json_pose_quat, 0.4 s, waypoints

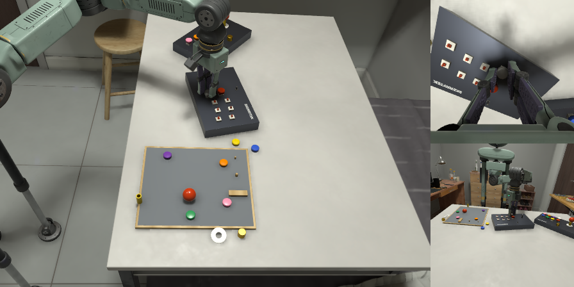R 773 109 64, 1 1 -100, -63 78 0, 20. Camera 649 -707 789, 13 64 -76, 99 -11 7
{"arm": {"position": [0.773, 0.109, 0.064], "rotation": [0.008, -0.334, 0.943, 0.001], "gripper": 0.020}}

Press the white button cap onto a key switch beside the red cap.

{"arm": {"position": [0.774, 0.109, 0.063], "rotation": [0.001, -0.333, 0.943, 0.002], "gripper": 0.035}}
